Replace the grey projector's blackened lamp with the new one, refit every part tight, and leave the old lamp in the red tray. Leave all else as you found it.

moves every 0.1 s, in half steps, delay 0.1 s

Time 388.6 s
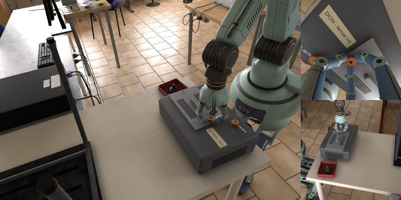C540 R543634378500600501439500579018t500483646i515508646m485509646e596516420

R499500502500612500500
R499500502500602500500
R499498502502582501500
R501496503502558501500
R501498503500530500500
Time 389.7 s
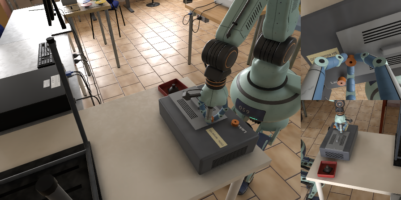C540 R543634378500600500544500590018t500483646i515508646m484508646e596516420

R502498501500458500500t500497500i503502500m497502500
R500500500500432500500t500497500i503502500m497502500
R500500500500408500500
R500500500500392500500t500498500m499501500
R500500500500386500500i501501500
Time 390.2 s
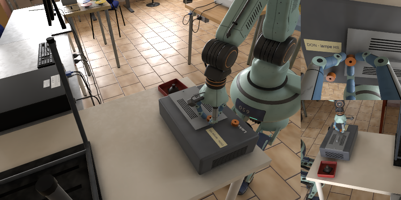C540 R543634378500600500495500600026t500479647i518510646m481510646e596516420

R500500500500384500500i501501500m500501500
R500500500500384500500t500499500i501501500
R500500500500382500500i501501500m499501500
R500500500500384500500
R500500500500386500500
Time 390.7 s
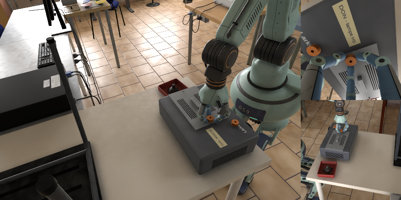C540 R543634378500600501409500540029t500477647i519511646m481511646e596516420

R500500500500384500500
R500500500500384500500
R500500500500384500500
R500500500500384500500
R500500500500382500500
